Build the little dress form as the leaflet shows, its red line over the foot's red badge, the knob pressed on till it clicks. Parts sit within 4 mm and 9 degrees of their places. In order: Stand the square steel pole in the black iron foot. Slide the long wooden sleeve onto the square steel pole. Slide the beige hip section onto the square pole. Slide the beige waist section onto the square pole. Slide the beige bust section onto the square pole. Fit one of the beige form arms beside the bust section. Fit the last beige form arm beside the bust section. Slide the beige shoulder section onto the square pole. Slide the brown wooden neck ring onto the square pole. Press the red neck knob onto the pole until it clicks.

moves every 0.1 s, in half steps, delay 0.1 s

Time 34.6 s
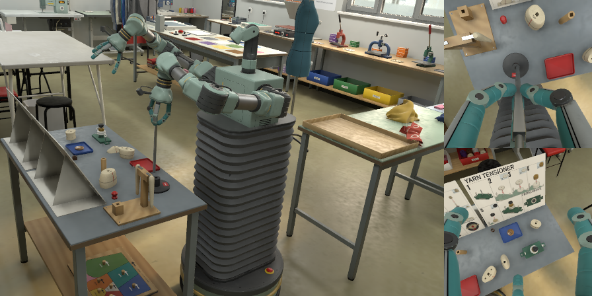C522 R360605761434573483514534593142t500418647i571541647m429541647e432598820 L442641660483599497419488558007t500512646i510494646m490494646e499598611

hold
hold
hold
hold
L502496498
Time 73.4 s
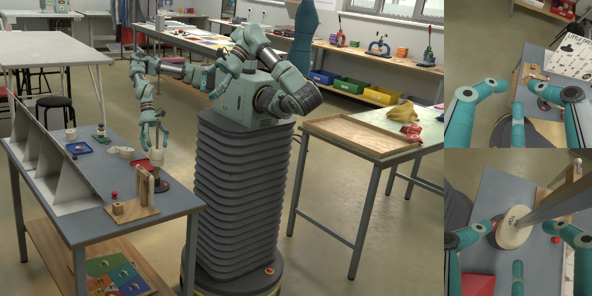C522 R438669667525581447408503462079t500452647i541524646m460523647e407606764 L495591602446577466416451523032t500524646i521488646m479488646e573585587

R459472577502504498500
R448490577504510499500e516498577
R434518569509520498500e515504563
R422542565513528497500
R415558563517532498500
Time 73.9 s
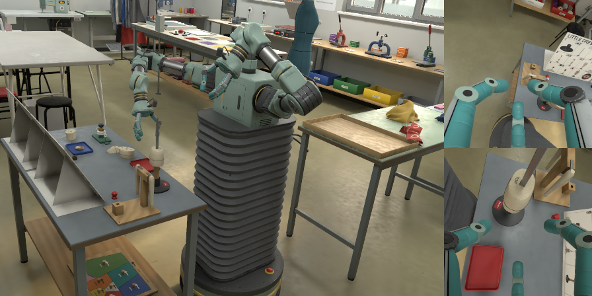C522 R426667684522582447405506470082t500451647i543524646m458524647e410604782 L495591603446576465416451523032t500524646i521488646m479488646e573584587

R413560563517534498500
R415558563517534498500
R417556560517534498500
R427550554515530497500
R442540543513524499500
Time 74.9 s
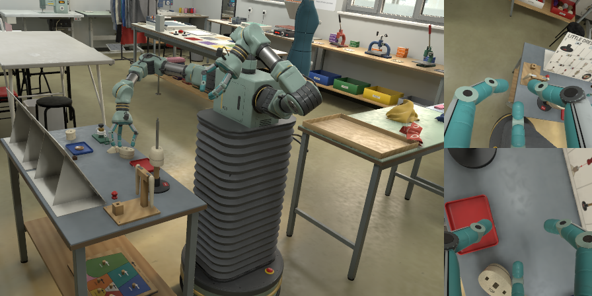C522 R397687703507591458401511508082t500451647i543524646m458524647e413611792 L495591603446577465416451523032t500524646i521488646m479488646e573585587

hold
hold
hold
hold
R502496498
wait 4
B500497501
B499491503
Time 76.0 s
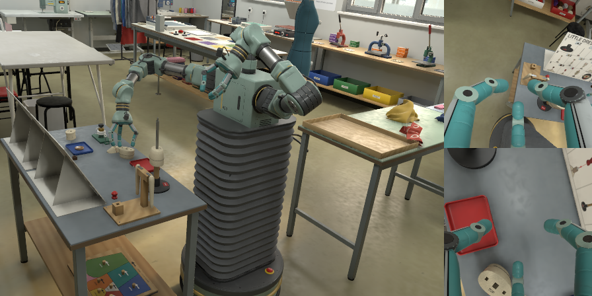C522 R397686703507591458401511508082t500451647i543524646m458524647e413611792 L495591603446577465416451523032t500524646i521488646m479488646e573585587

B498483505
B497476506
B496470508
B496464510
B495457512
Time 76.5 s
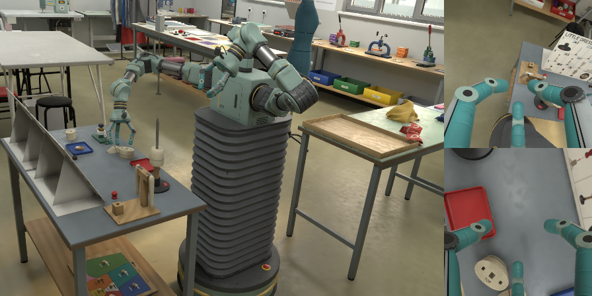C522 R393686708507591459401511506082t500451647i543524646m458524647e407611798 L492591610446577465416451522032t500524646i521488646m479488646e570584596

B495452514
B494447515
B494443516
B493438517
B493435518
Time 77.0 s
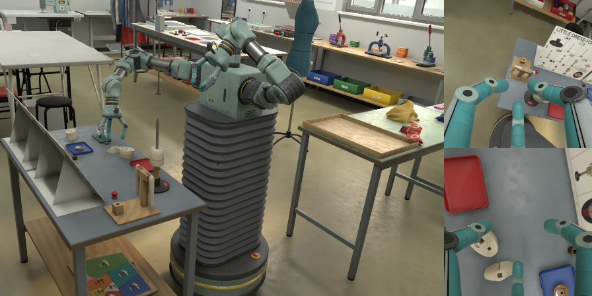C522 R380686723509591459401511501082t500451647i543524646m458524647e389611813 L484591630448577462415451517032t500524646i521488646m479488646e563585620

B493432519
B493430520
B493429520
R502498502 B492428520
B492428520
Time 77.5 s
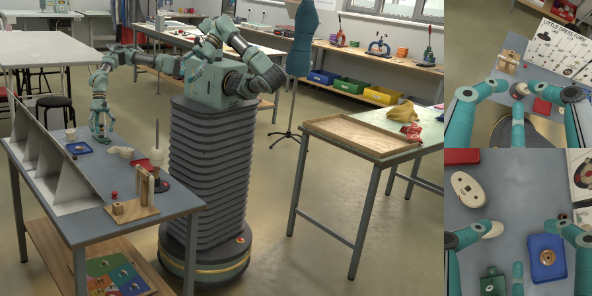C522 R361686742512591460401511494082t500451647i543524646m458524647e363611833 L471591657451576458414451511032t500524646i521488646m479488646e550585652

B493428521
B493430520
B493432519
B493435518
B493438518
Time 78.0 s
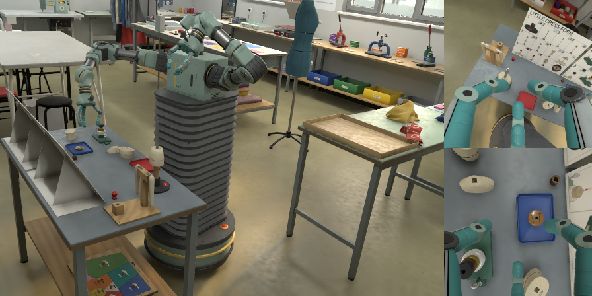C522 R339686761515591461402511487082t500451647i543524646m458524647e335611851 L455591684454576455413451505032t500524646i521488646m479488646e535585685

B493442517
B494446515
B495451513
B495456512
B496462511
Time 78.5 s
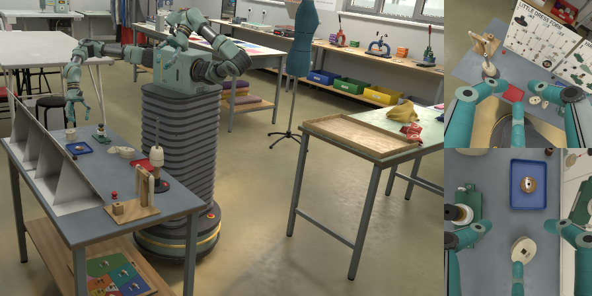C522 R321686775518591461402511481082t500451647i543524646m458524647e312611864 L442591705457576452413451500032t500524646i521488646m479488646e521585710

B497469509
B497476507
B498482505
B499489503
hold
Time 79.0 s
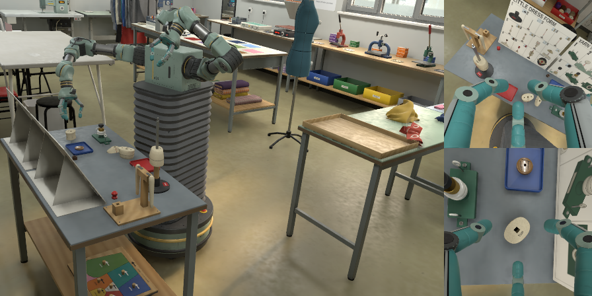C522 R311686781519591462403511478082t500451647i543524646m458524647e300611870 L434591715459577451413451497032t500524646i521488646m479488646e514585723

hold
hold
hold
hold
R500500502t500501500i499500500m501500500
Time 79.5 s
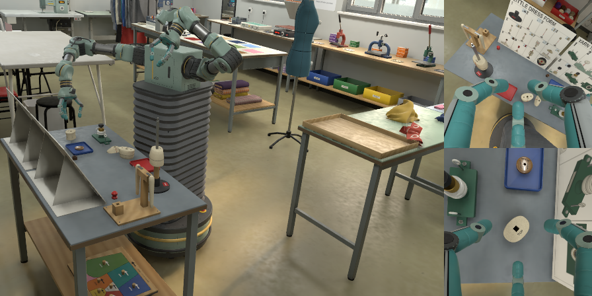C522 R311686781519591462403511478082t500451647i543524646m458524647e299611871 L434591715459577451413451497032t500524646i521488646m479488646e513585724

R500514500t500505500i495498500m504498500
R498532498
R497550493500498500500t500505500i496497500m504497500
R498562491t500502500i498499500m502499500
R501560488t500505499i494496499m506496499
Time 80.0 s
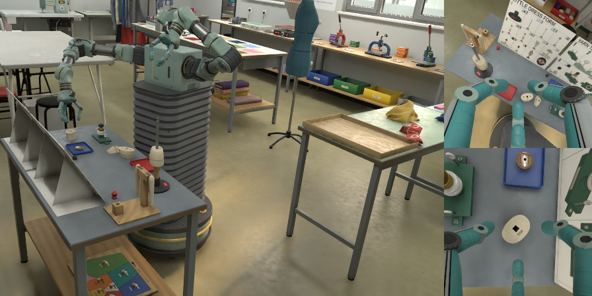C522 R310690781519591462403511478074t500455647i539523646m461523647e299614869 L434591715459576451413451497032t500524646i521488646m479488646e513585724

R505554487t500502500i498499500m502499500
R507540485t500505499i494497499m506497499
R509532488t500499500i501501500m499501500
R508524490
R508520493i503501501
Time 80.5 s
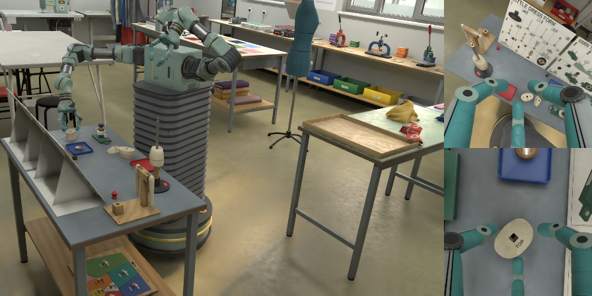C522 R311704777519591462403511477062t500461646i533520646m466520646e299619863 L434591715459577451413451497032t500524646i521488646m479488646e513585724

R503510497
hold
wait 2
Rt500504500i495498500m504498500
hold
Rt500504500i495498500
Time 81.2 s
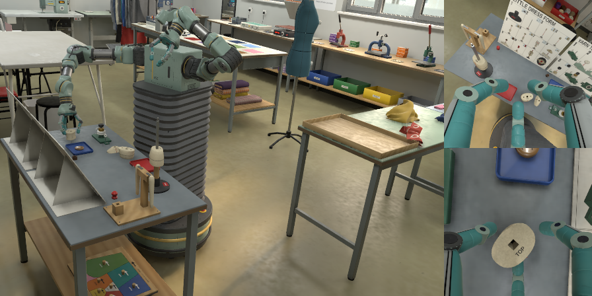C522 R312707776519591462403511477066t500459646i536520647m465521646e299621861 L434591715459576451413451497032t500524646i521488646m479488646e513585724

Rt500504500i496497500m504498500
Rt500504500i496497500m504498500
Rt500504500i496497500m504498500
Rt500504500i495497500m500499500
Rt500501500i497498499m502498500
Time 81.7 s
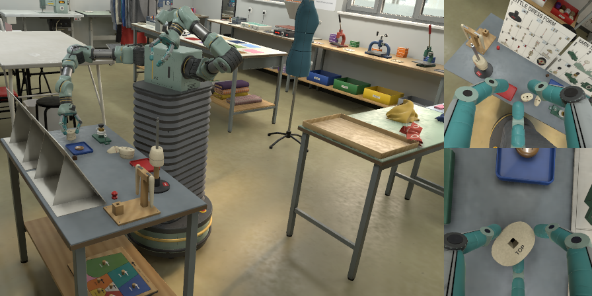C522 R312707776519591462403511477053t500465647i529517647m470518647e299621861 L434591715459577451413451497032t500524646i521488646m479488646e513585724

Rt500504498i493496497m507496498
Rt500506498i492495497m509494497
hold
Rm508496498
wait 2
R502480500
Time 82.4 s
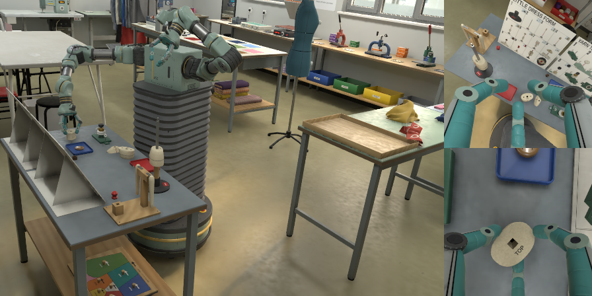C522 R312707776519591462403511477051t500466646i528516646m471517646e299621861 L434591715459577451413451497032t500524646i521488646m479488646e513585724

R502460502500502500500
R503440505500512500500
R505434507500524500500
R506436510500536500500e501464525
R506440510500542500500
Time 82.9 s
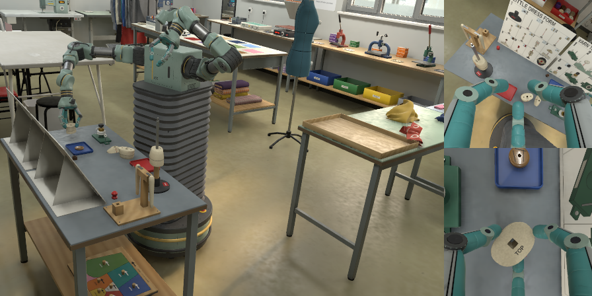C522 R312697777516591461402511486051t500466646i528516646m471517646e298617865 L434591715459577451413451497032t500524646i521488646m479488646e513585724

R506444511500544500500
R506446510500544500500m507495498
R506446511500544500500
R506446511500544500500
R508446512500544500500
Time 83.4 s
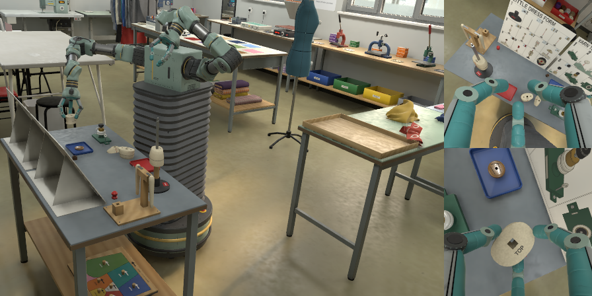C522 R312684779501591458403511521051t500466646i528516646m471517646e299611870 L434591715459577451413451497032t500524646i521488646m479488646e513585724

R508446512500544500500
R508446512500546500500
R507448514500546500500
R508448512500544500500
R507448514500544500500
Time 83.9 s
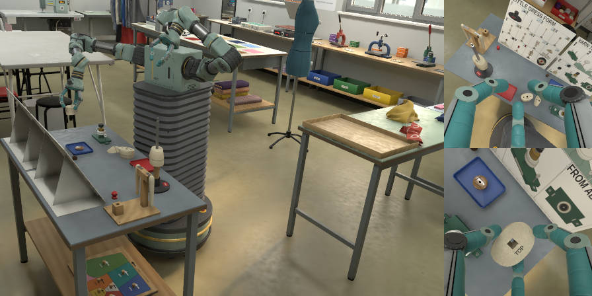C522 R313672782486591460417511555051t500466646i528516646m471517646e299606871 L434591715459577451413451497032t500524646i521488646m479488646e513585724

R507448514500544500500
R507446514500544500500
R507448516500544500500e505462477
R509448516502546500500
R508448518502546500500
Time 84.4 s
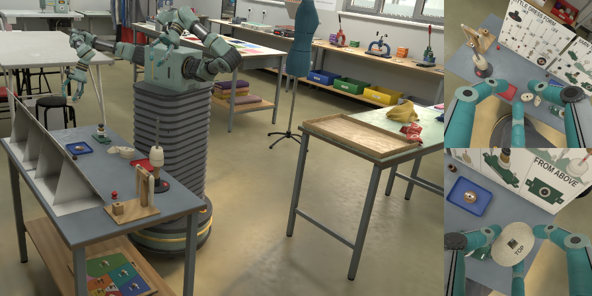C522 R314661785473591467441512580051t500466646i528516646m471517646e300599868 L434591715459577451413451497032t500524646i521488646m479488646e513585724

R508450518502544500500i494495498m507495498
R508450520500544500500
R508450520500544500500
R509452523500544500500
R509454524500544500500
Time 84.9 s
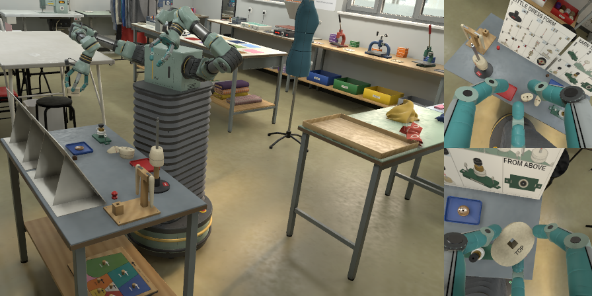C522 R315650790464591479474512596051t500465646i528516646m471517646e302590863 L434591715459577451413451497032t500524646i521488646m479488646e513585724

R510454529500546500500
R510456529502546500500
R512458531502544500500
R511460533502544500500
R512460537500544500500
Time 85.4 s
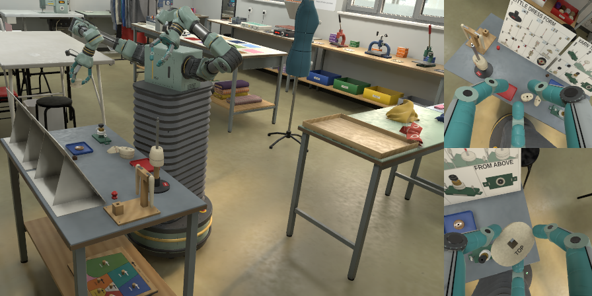C522 R317640796459591494509511599051t500465646i528516646m471517646e305582860 L434591715459577451413451497032t500524646i521488646m479488646e513585724

R512462537500546500500
R512462537500544500500
R512464537502544500500
R511462535500544500500
R509460533500546500500
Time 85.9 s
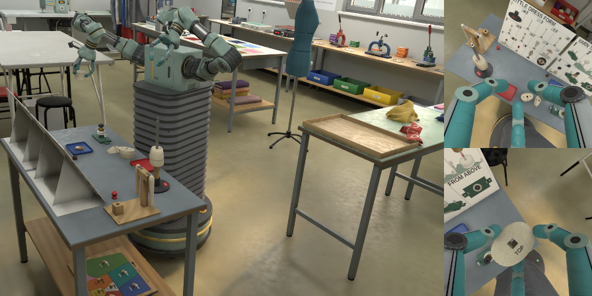C522 R320631805459591509544511589051t500465646i528516646m471517646e308576860 L434591715459576451413451497032t500524646i521488646m479488646e513585724

R510458531500546500500
R510456531502544500500
R509458526502540500500
R507460522500536500500
R505470515500528500500
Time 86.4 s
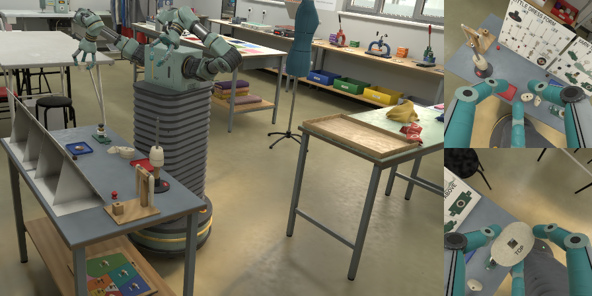C522 R322622812465591523572511569051t500465646i528516646m471517646e311570862 L434591715459577451413451497032t500524646i521488646m479488646e513585724

R502480511500518500500
R501490506
hold
hold
R502498502500502502500
hold
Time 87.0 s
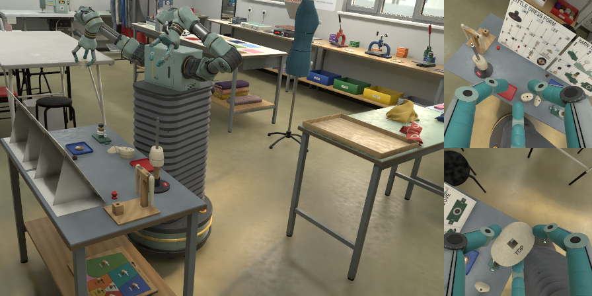C522 R322619814468591526579511561051t500465646i528516646m471517646e312568862 L434591715459577451413451497032t500524646i521488646m479488646e513585724

R502498502500500500500 B500503500
B502511501
Rt500507499m506494498 B504523502
B506535502
B507545503
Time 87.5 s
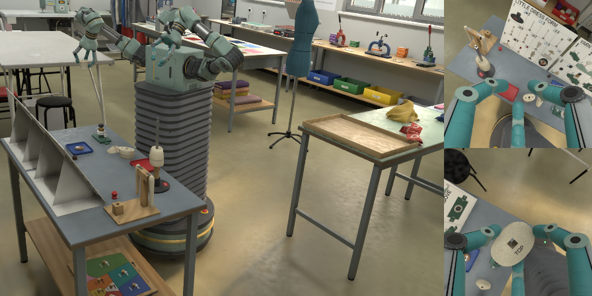C522 R326620810468591526579511561051t500465646i528516646m470517646e316568859 L438590712459576450413451497032t500524646i521488646m479488646e517585721

B508553503
B509560504
B510563504
B510563504
B510561504
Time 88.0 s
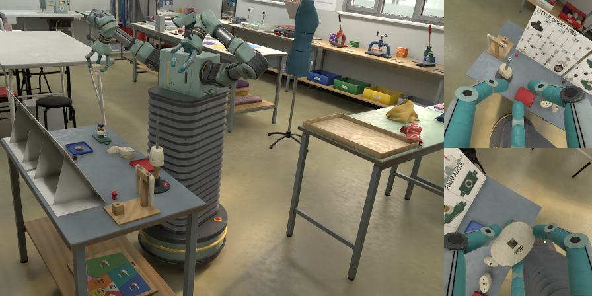C522 R350619787467591526578511562051t500465647i528516646m470516646e336568837 L463591690459576450413451495032t500524646i521488646m479488646e539585702

B509557504
B508550503
B506542503
B505531502
B503519501
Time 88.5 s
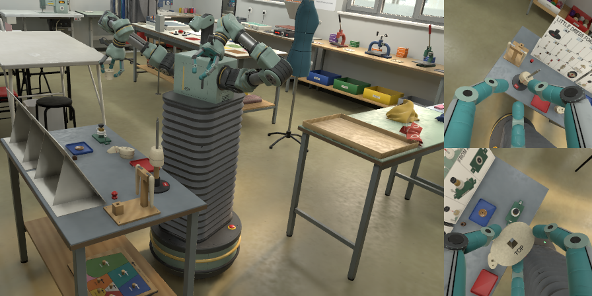C522 R370619766466591526577511563051t500465647i528516646m470516646e357568817 L485591671460577450413451494032t500524646i521488646m479488646e561584683

Rt500507498i495495499m507495498
B501505500
B503511500
B505519500
B508527500
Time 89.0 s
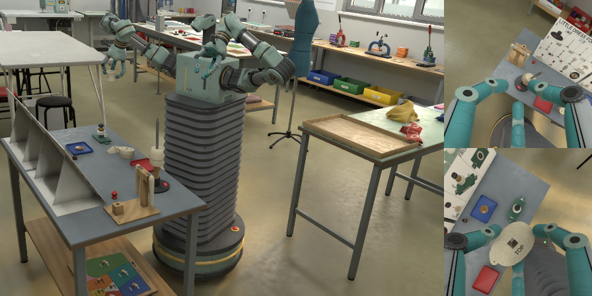C522 R372620764467591525577511563051t500466647i528515647m471517646e362568812 L487590669460576449413451495032t500524646i521488646m479488646e566584679

B510535500
B512542500
B513547500
B514552500
B516556500
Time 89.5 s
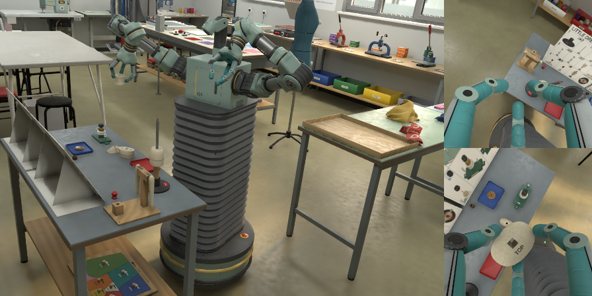C522 R386619748467591525577511563051t500466647i528515647m471517646e375568796 L501591653460577450413451494032t500524646i521488646m479488646e580585664

R504496501 B517561500
B518565500
B519568500
B519569500
B519569500
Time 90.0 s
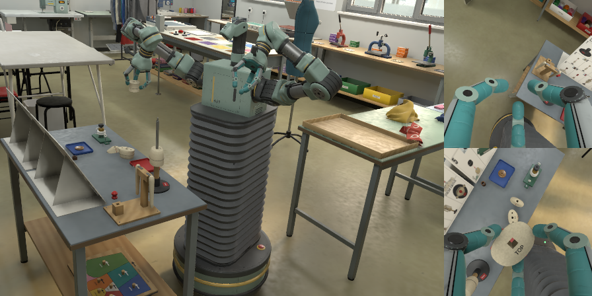C522 R408619723467591525577511563051t500466647i528515647m471517646e397568771 L523591628460577449413451494032t500524646i521488646m479488646e602585638

B520569500
B520569500
B519567500
B518564500
B517561500
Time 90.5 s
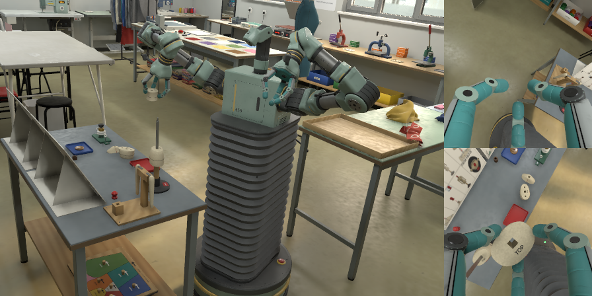C522 R436619692467591525577511563051t500466647i528515647m471517646e422568743 L550591596460577450413451494032t500524646i521488646m479488646e626585610

B515557500
B514552500
B513546500
B511540500
B509533500
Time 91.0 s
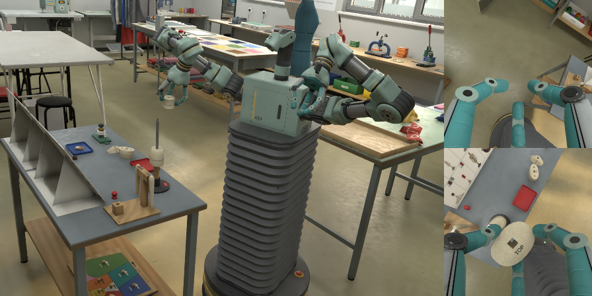C522 R455619670466591525577511563051t500466647i528515647m471517646e442568720 L570591575460576450413451494032t500524646i521488646m479488646e646584588

B508526499
B506519500
Ri494496498m506494498 B503511500
hold
hold
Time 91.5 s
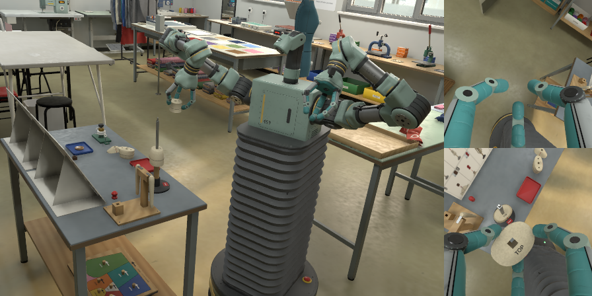C522 R462619662467591526577511563051t500466647i528515647m471517646e450568711 L577591566460577450413451494032t500524646i521488646m479488646e655584578

hold
hold
hold
hold
hold
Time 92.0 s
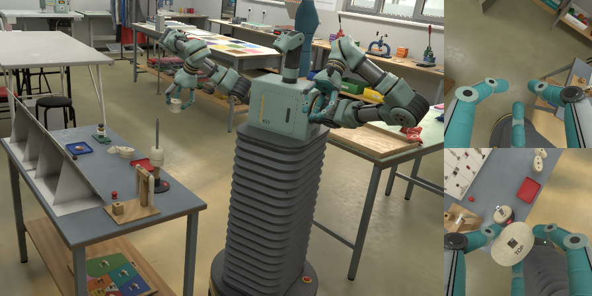C522 R462619662467591525577511563051t500465647i528516647m470517646e450568710 L576591567460577450413451494032t500524646i521488646m479488646e655585578

hold
hold
R483504502
R467512501
R451518501
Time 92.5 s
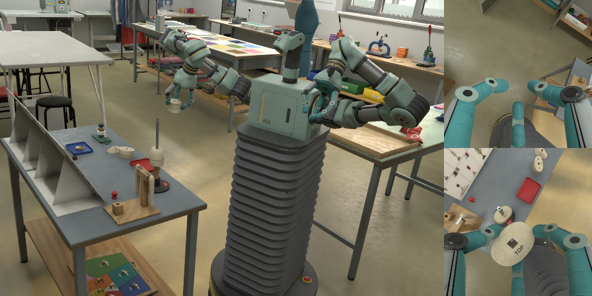C522 R460620662467591525577511563051t500465647i528516647m470517646e450568711 L576591567460576450413451494032t500524646i521488646m479488646e655585578

R446520503498502500500
R442520502498502500500
R446520503
R459516501
R473514502
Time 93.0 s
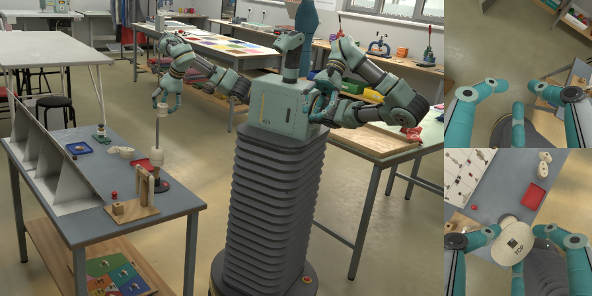C522 R447625662468591525578510562051t500465647i528516647m470516646e448572715 L576591567460577450413451494032t500524646i521488646m479488646e655585578

R487514501
R496516501
R502518502
R502520502
R502520502
